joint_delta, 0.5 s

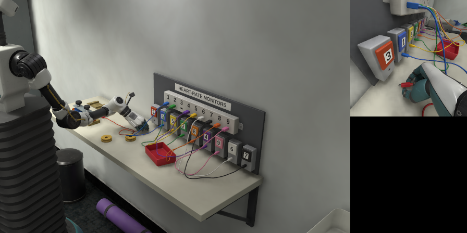R joints 18 9 69 -36 -69 121, 529 -430 875, 52 -12 -85, -23 -97 0, 9, tips 16 30 125, 15 64 125, 7 43 74, -10 40 66, -21 39 60. Torso joints 444. Base. Camera -1085 -1590 1829, 79 47 -41, 51 -86 1

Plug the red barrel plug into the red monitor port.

R467522549545543428501t499498500i500500500m500500500r500500500l500500500 B500500500
